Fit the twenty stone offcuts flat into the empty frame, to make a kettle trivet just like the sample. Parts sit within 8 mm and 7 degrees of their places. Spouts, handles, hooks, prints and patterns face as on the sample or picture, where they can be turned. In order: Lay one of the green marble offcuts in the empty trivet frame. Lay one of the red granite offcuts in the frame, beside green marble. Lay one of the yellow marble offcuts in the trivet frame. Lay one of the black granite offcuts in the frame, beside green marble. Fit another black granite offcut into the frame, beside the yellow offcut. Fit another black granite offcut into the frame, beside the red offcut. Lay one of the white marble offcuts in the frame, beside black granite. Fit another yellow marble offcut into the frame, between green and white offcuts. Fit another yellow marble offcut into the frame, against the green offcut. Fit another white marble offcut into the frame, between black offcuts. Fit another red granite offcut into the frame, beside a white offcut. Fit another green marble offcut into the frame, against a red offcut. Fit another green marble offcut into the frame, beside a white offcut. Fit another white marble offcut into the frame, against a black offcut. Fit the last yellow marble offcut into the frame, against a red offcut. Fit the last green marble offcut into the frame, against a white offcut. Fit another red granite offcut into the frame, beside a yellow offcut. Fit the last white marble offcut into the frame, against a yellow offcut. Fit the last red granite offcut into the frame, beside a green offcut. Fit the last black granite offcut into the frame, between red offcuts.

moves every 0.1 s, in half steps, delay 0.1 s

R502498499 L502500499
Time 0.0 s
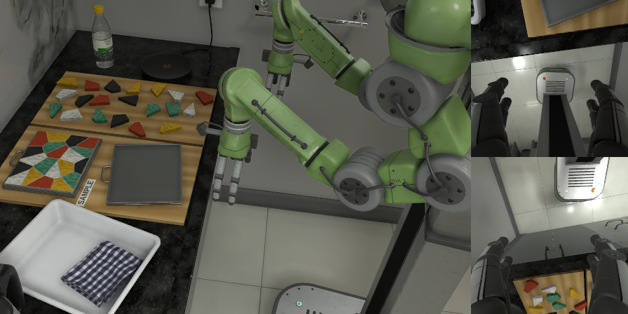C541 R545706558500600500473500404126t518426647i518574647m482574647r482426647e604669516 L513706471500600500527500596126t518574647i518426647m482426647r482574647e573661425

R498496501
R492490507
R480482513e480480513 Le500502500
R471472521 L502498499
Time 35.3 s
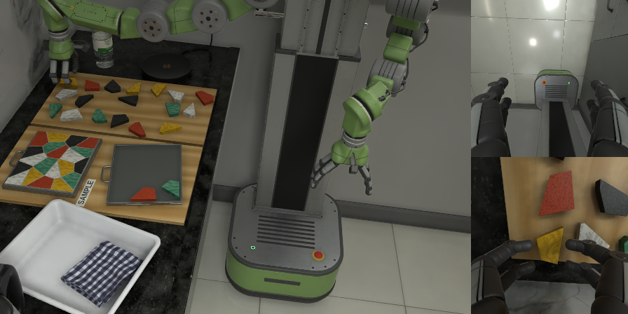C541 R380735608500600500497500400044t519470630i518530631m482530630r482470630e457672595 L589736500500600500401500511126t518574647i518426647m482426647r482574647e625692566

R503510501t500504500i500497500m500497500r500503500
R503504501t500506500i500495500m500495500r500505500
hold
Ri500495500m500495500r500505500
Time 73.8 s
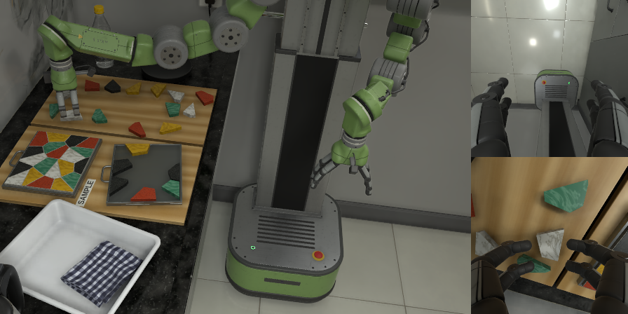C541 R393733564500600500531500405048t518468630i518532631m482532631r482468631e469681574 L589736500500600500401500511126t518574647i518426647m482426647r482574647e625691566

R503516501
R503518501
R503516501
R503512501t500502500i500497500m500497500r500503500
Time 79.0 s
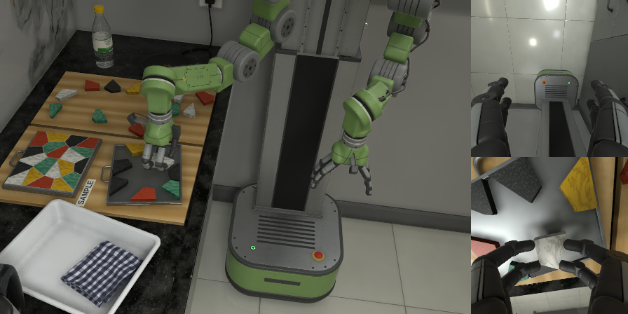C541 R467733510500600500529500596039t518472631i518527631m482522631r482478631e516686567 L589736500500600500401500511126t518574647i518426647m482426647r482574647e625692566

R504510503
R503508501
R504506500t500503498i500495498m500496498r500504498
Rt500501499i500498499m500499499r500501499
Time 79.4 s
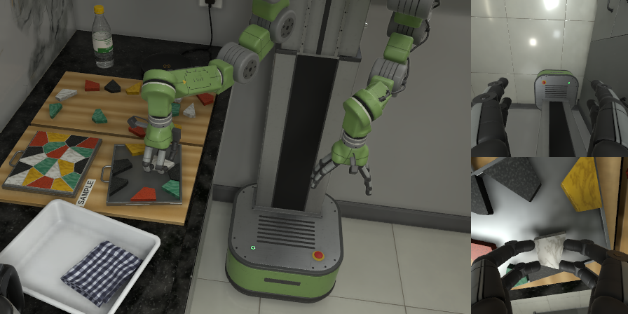C541 R467735509500600500529500596039t518472631i518527631m482522631r482478631e516687567 L589736500500600500401500511126t518574647i518426647m482426647r482574647e625692566

R503502501t500499500i500501500m500501500r500499500
R501500502t500498500i500502500r500498500
Rt500497500i500503500m500503500r500497500
Rt500497500i500504500m500508500r500492500
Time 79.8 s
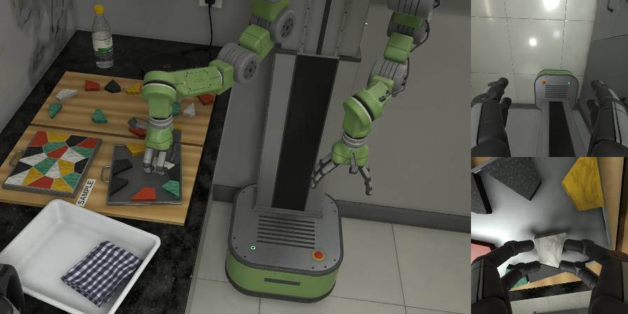C541 R467736509500600500529500596041t518471631i518528630m482523631r482477631e516687567 L589736500500600500401500511126t518574647i518426647m482426647r482574647e625692566

Rt500499500i500502500m500507500
Ri500499500r500495500
Rt500501500i500499500
hold
hold
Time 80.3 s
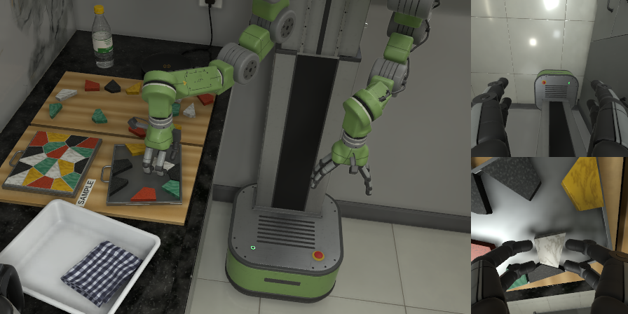C541 R467736509500600500529500596044t518470631i518530630m482530631r482470631e516687567 L589736500500600500401500511126t518574647i518426647m482426647r482574647e625692566

hold
R501492502
R500486504
R498482513500506500500
R492480523500512500500t500503500i500497500m500497499r500503499
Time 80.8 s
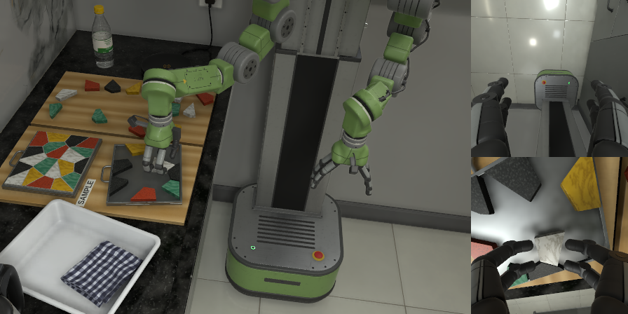C541 R467733510500600500531500595044t518470631i518530630m482530631r482470631e516686567 L589736500500600500401500511126t518574647i518426647m482426647r482574647e625692566

R483478539500520500500
R476482559500530500500t500504499i500494498m500494498r500506498
R469488584500540500500t500500499i500499500m500499500r500501500
R465492602500548500500t500502499i500497499m500497499r500504499
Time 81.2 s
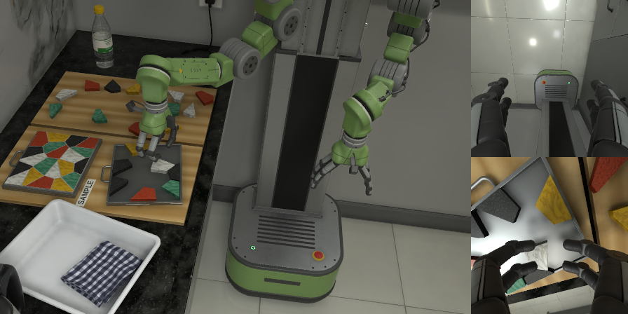C541 R463730520500600500547500588037t518473630i518526630m482526630r482474630e517685570 L589736500500600500401500511126t518574647i518426647m482426647r482574647e625692566

R463496615500554500500t500500501i500501501m500501501r500499501
R465498623502560499500t500500501
R471500629503562501500
R477500630503560501500
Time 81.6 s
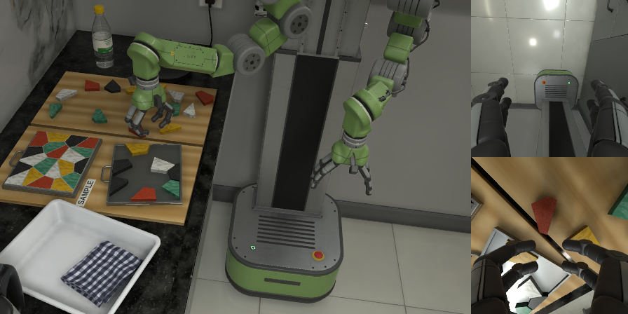C541 R454729548500600499582501557037t518474631i518526630m482526630r482474630e522687579 L589736500500600500401500511126t518574647i518426647m482426647r482574647e625692566

R484500631502560499500
R489500632502562499500
R496500633503562501500
R504500631503560501500
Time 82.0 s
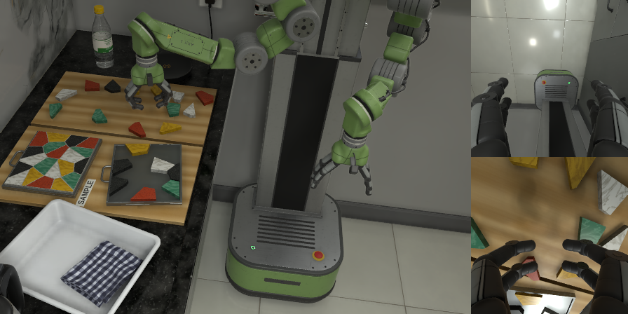C541 R452729573500600499598500521037t518473631i518526630m482526630r482474631e525687582 L589736500500600500401500511126t518574647i518426647m482426647r482574647e625692566

R508500617503552501500
R510500600502546499500
R511506581502538499500
R510512563502528499500
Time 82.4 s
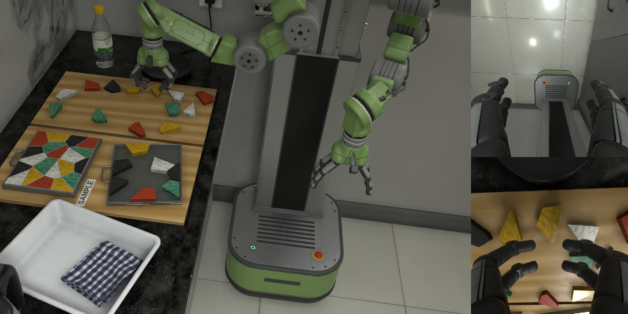C541 R453730596500600499599500483037t518473631i518526630m482526630r482474631e526688583 L589736500500600500401500511126t518574647i518426647m482426647r482574647e625692566

R509514541503518501500
R506512522503510501500
R503506510502504499500
R502504503
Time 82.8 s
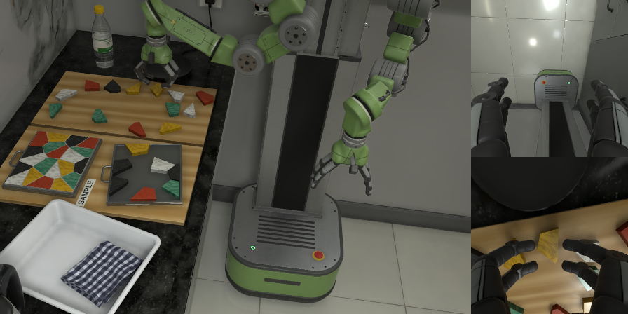C541 R455732604499600500596500472037t518473631i518526630m482526630r482474631e526690583 L589736500500600500401500511126t518574647i518426647m482426647r482574647e625692566

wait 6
R500500500
hold
hold
hold
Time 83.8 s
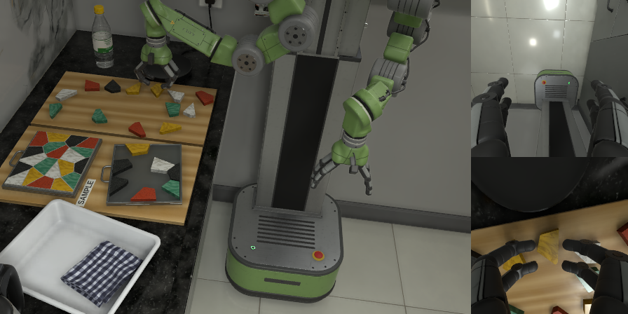C541 R454733604500600500596500471037t518473631i518526630m482526630r482474631e526690584 L589736500500600500401500511126t518574647i518426647m482426647r482574647e625692566

R501504502
R501512502e503500498 Le500502500
R501518502
R501518502
R500516500
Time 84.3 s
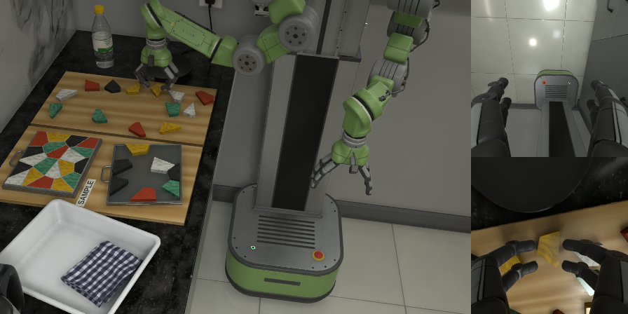C541 R454735604500600500596500471037t518473631i518526630m482526630r482474631e526690583 L589736500500600500401500511126t518574647i518426647m482426647r482574647e625692566

R502512499t500503500i500497500m500497500r500503500
R503506501t500505500i500495500m500495500r500505500
Rt500505500
Ri500495500m500495500r500505500
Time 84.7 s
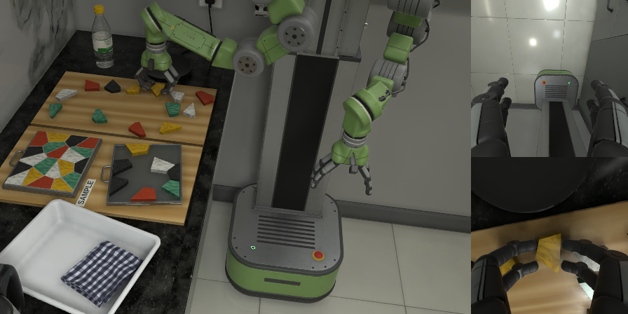C541 R454738604500600500596500471033t518476631i518524630m482524630r482476631e527692583 L589736500500600500401500511126t518574647i518426647m482426647r482574647e625692566

Rt500498500i500498500m500495500r500505500
Ri500501500m500495500r500505500
Rt500500499i500498499m500499499r500502499
Rt500503499i500495498m500496498r500505497
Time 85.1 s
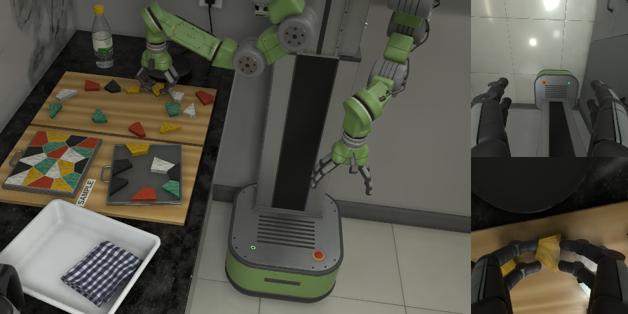C541 R455738604500600500596500471030t518476631i518522631m482520631r482479631e527692583 L589736500500600500401500511126t518574647i518426647m482426647r482574647e625692566

Ri500494498m500496498r500505497
Rt500503499m500496498
Rt500501499i500496499m500497499r500504498
R501494502
R501490502
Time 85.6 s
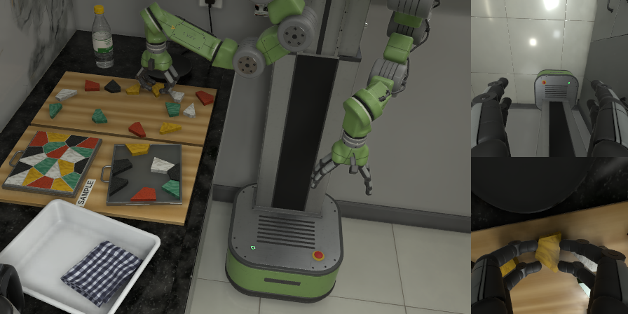C541 R455738604500600500596500471029t518477630i518522630m482520630r482480631e527692583 L589736500500600500401500511126t518574647i518426647m482426647r482574647e625692566

R500482500t500502499
R502478499500502500500
R501474490500508500500
R500472479500514500500
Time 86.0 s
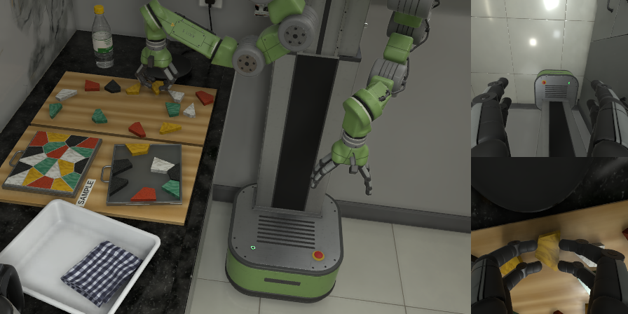C541 R454735604500600500596500471029t518476630i518521630m482520630r482480630e526690583 L589736500500600500401500511126t518574647i518426647m482426647r482574647e625692566

R498472460500524500500t500503499i500496498m500496498
R498478439500536500500i500495498r500504498
R498484419500550500500
R498490402500560500500
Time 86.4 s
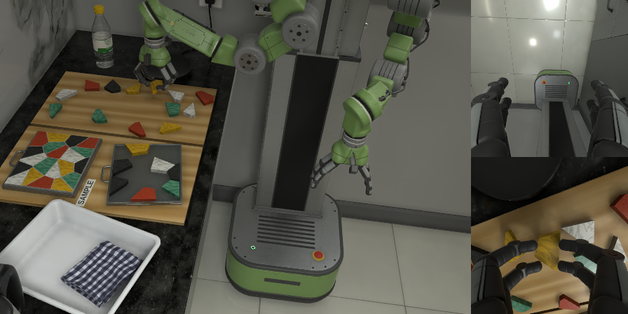C541 R454730595500600500589500454029t518476630i518521630m482520630r482480630e527689583 L589736500500600500401500511126t518574647i518426647m482426647r482574647e625692566

R500496390498568501500
R504498381498574501500
R507500377497576499500
R509500378497576499500
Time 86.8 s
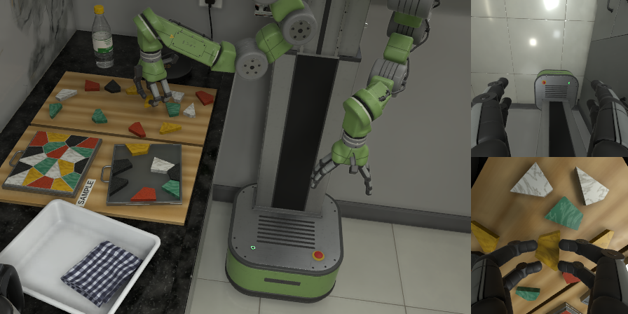C541 R454728568499600501550501414029t518476630i518521630m482520630r482480630e524694581 L589736500500600500401500511126t518574647i518426647m482426647r482574647e625692566

R515498379497574499500
R518498380498574501500
R519498379498576501500
R522498380496576500500
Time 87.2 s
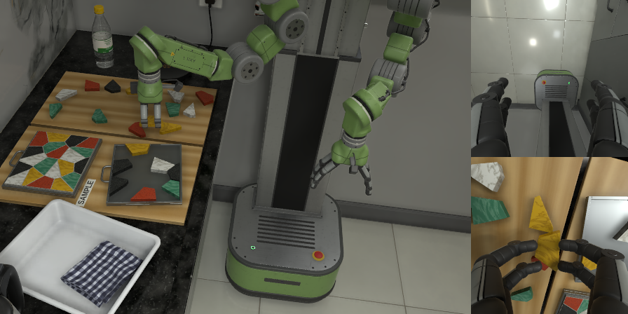C541 R456728545500600502504502400029t518476630i518521630m482520630r482480630e520693578 L589736500500600500401500511126t518574647i518426647m482426647r482574647e625692566

R525498381496576500500
R527498384498574501500
R527498393498568501500
R525498406496560500500
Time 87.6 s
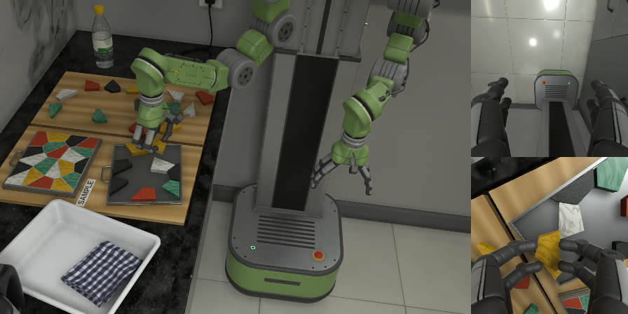C541 R461729519500600502450501413029t518476630i518521630m482520630r482480630e514693568 L589736500500600500401500511126t518574647i518426647m482426647r482574647e625692566

R521496424496550500500
R516498443497538499500
R512504464498526501500
R508510477498516501500r500503499
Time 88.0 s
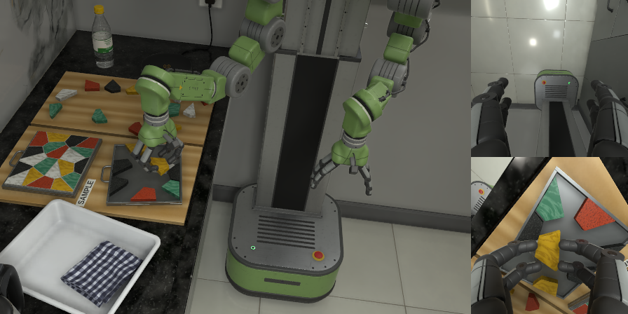C541 R466729502500600501421501438029t518476630i518521630m482520630r482480630e510694558 L589736500500600500401500511126t518574647i518426647m482426647r482574647e625692566

R505510488497508499500
R503508496
R500506500
hold
